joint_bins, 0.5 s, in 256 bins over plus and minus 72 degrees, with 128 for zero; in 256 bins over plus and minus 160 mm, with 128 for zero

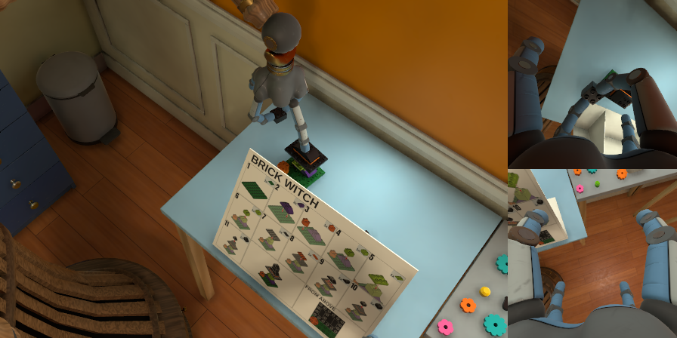R joints 25 16 0 122 19 -113 101, 646 -416 237, 49 9 -87, -36 -89 -29, 195, tips 0 -110 179, 109 0 179, 0 109 179, -109 0 179. L joints 46 94 -119 99 90 -60 -108, 674 283 142, 0 0 -100, 94 35 0, 25, tips 0 23 162, 116 0 177, 0 -22 162, -115 0 177. Torso joints 421. Base. Camera 460 -470 1198, 10 50 -86, 97 -22 -2

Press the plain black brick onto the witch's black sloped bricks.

128 128 128 128 128 128 128 255 128 128 128 128 128 128 128 128 128 128 128 128 109 123 131 111 131 124 142 14 128 128 128 128 128 128 128 128 128 128 128 128 128 128 128 128
